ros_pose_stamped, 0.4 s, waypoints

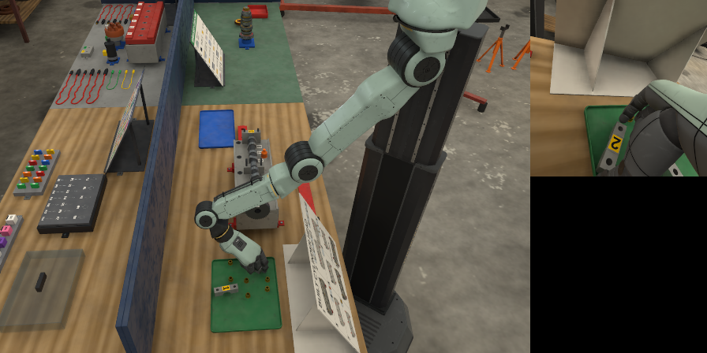R 413 -279 33, -19 0 -98, -3 100 0, 57, tips 20 4 148, 20 108 150, 8 53 90, -13 48 80. Base. Camera 1145 248 1247, -62 -41 -67, -56 83 2
pose: {position: {x: 0.4131, y: -0.2790, z: 0.0329}, orientation: {x: 0.014, y: -0.995, z: 0.001, w: 0.096}}
gripper: {position: 0.0574}
thumb: {thumb_x: 0.0197, thumb_y: 0.0040, thumb_z: 0.1484}
index: {index_x: 0.0196, index_y: 0.1085, index_z: 0.1501}
middle: {middle_x: 0.0078, middle_y: 0.0525, middle_z: 0.0899}
ring: {ring_x: -0.0133, ring_y: 0.0485, ring_z: 0.0797}
base: {forward: 0.0000, left: 0.0000, turn_left: 0.000}

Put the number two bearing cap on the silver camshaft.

pose: {position: {x: 0.4130, y: -0.2789, z: 0.0327}, orientation: {x: 0.018, y: -0.995, z: 0.001, w: 0.096}}
gripper: {position: 0.0460}
thumb: {thumb_x: 0.0198, thumb_y: 0.0128, thumb_z: 0.1484}
index: {index_x: 0.0196, index_y: 0.1009, index_z: 0.1500}
middle: {middle_x: 0.0078, middle_y: 0.0525, middle_z: 0.0901}
ring: {ring_x: -0.0133, ring_y: 0.0486, ring_z: 0.0795}
base: {forward: -0.0001, left: 0.0000, turn_left: 0.000}
